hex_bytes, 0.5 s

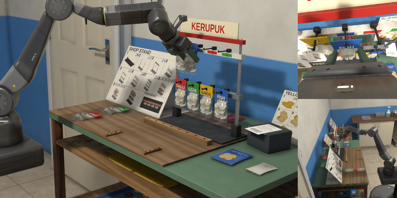R 166 313 1814, 58 67 47, 63 0 -78, 63. Base. Camera 617, 0 26 97, 100 -1 0

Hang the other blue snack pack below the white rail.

88480D8C37FD8437FA77C800800800
